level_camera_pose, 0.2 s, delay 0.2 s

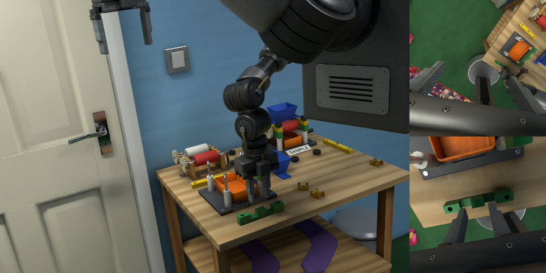R 87 543 976, 1 100 1, 91 -1 42, 37. L -189 93 926, 0 100 0, 71 0 70, 110. Base. Camera 611, -4 34 94, 99 12 0
R522636494501600501591499542037 L453523481500600500571500570110 B500500500

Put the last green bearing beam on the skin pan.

R522640494500600500591500542037 L453523482
